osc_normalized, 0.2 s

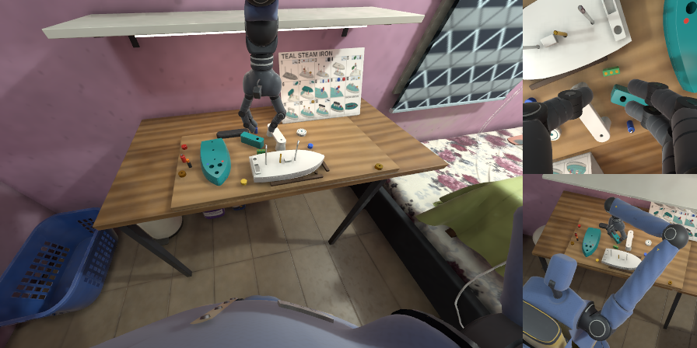R 656 22 145, 0 -1 -100, 18 98 -1, 42, tips 0 -33 177, 15 31 178, -15 31 178. Base. Head 3 48. Camera 134 1 479, 67 3 -74, 5 -100 0

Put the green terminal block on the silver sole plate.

[0.006, 0.003, -0.168, 0.001, 0.011, -0.026, 0.44, 0.000, 0.000, 0.000, 0.000, 0.000, 0.000, 0.000, 0.000, 0.000, 0.000, 0.000, 0.000, 0.000, 0.000]
